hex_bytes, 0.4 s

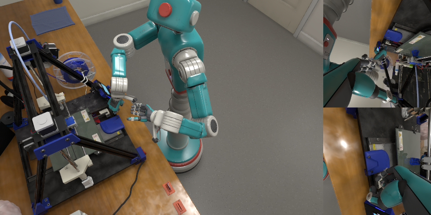R -187 812 569, 12 87 49, -59 46 -66, 6, tips 11 20 72, 12 42 73, 4 29 49, -7 27 43, -14 25 39. L -113 667 434, -100 -1 5, -3 -61 -79, 63, tips 10 8 81, 14 -69 82, 3 -70 83, -8 -70 80, -19 -69 68. Camera 921, -1 82 57, 100 1 0

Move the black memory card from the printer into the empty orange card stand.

4F67AC78090B3809F7E938008008008008008008008008008008008008008008008A96327BA9559A51C6000800800800800800800800800800800800800800800800
